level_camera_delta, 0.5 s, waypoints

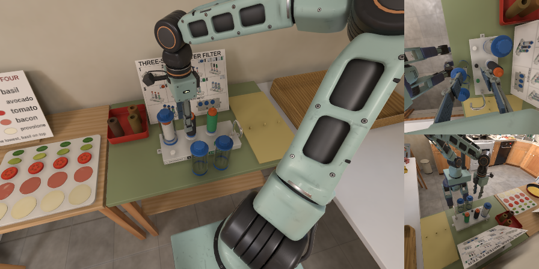R -58 460 427, 0 100 0, -39 0 92, 53. Base. Head -15 52. Camera 714, 0 78 62, 100 0 0

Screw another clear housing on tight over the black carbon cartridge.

R525514477500383500500 B500500500 E500499
